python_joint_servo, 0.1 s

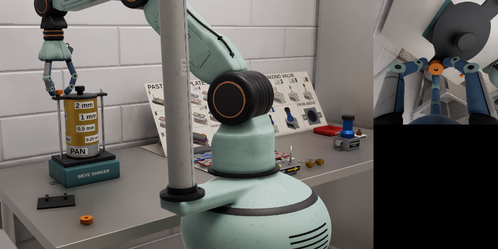R joints -20 38 58 -2 80 -170, 579 209 290, -1 -1 -100, -98 -17 1, 37, tips 0 -27 146, 23 13 147, -23 13 147. Torso joints 317. Base. Camera -766 706 460, 79 -58 -20, -59 -81 0
arm.servo_j([-0.354, 0.665, 1.020, -0.028, 1.399, -2.959])
arm.gripper.move(0.037)
arm.move_thumb(0.000, -0.027, 0.146)
arm.move_index(0.023, 0.013, 0.147)
arm.move_middle(-0.023, 0.013, 0.147)
torso.move(0.317)
base.move(0.000, 0.000, 0.000)

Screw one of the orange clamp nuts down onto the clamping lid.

arm.servo_j([-0.353, 0.664, 1.020, -0.027, 1.398, -2.924])
arm.gripper.move(0.028)
arm.move_thumb(0.000, -0.023, 0.146)
arm.move_index(0.019, 0.010, 0.147)
arm.move_middle(-0.019, 0.011, 0.147)
